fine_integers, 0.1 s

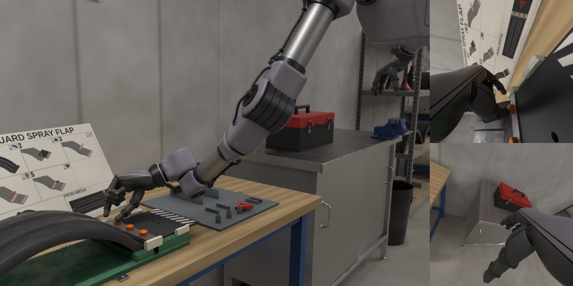R 427 -293 359, 0 0 -100, 100 0 0, 96, tips 15 -12 123, 26 105 124, 5 106 125, -16 106 122, -40 102 103. L 261 718 61, -36 61 -71, -68 -69 -24, 16, tips 10 -24 125, 22 -67 126, 5 -43 75, -11 -40 66, -27 -37 59. Base. Camera -721 788 409, 93 -33 -17, -33 -94 0
42739,-29306,35875,-22208,-22209,-3,9600,1500,-1205,12306,2592,10542,12444,500,10633,12532,-1610,10618,12174,-3972,10202,10319,26098,71836,6142,-23777,8473,8074,1609,977,-2391,12456,2222,-6679,12581,500,-4322,7452,-1131,-4006,6556,-2698,-3728,5931,0,0,0

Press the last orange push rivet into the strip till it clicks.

42775,-29390,35938,-22215,-22218,8,9600,1499,-1201,12307,2592,10539,12445,500,10631,12533,-1610,10615,12175,-3972,10200,10320,26065,71765,7325,-23775,8400,7873,108,2638,-3173,12349,2284,-6679,12582,500,-4325,7375,-1155,-4031,6501,-2727,-3745,5911,14,0,-2
